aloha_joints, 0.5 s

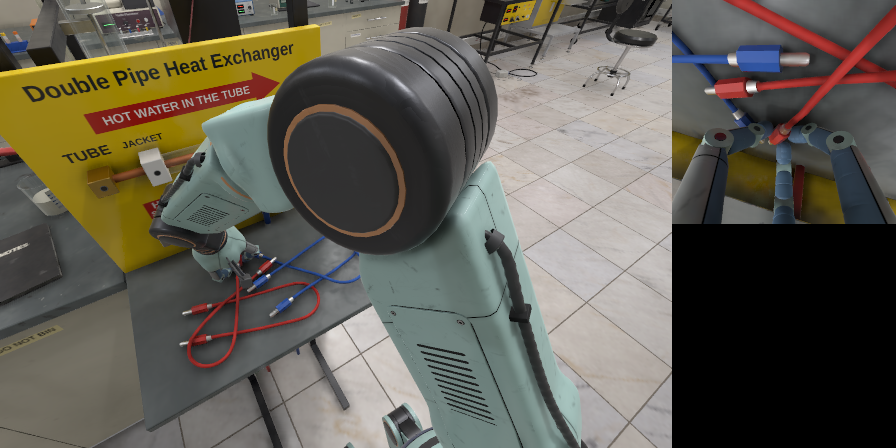R joints -25 18 105 -37 37 -19, 496 155 934, 35 -16 -92, 33 94 -4, 18, tips 0 -22 146, 11 7 143, -14 8 147. Torso joints 214. Base. Head -31 46. Camera 43 168 1463, 59 -36 -72, -52 -86 0
[-0.437, 0.320, 1.837, -0.639, 0.653, -0.340, 0.13, 0.000, -0.022, 0.146, 0.011, 0.007, 0.143, -0.014, 0.008, 0.147, 0.214, 0.000, 0.000, 0.000, -0.545, 0.810]

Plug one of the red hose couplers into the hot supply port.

[-0.435, 0.328, 1.840, -0.645, 0.647, -0.332, 0.17, 0.000, 0.015, 0.121, -0.023, -0.014, 0.108, 0.029, -0.017, 0.102, 0.214, 0.000, 0.000, 0.000, -0.545, 0.810]
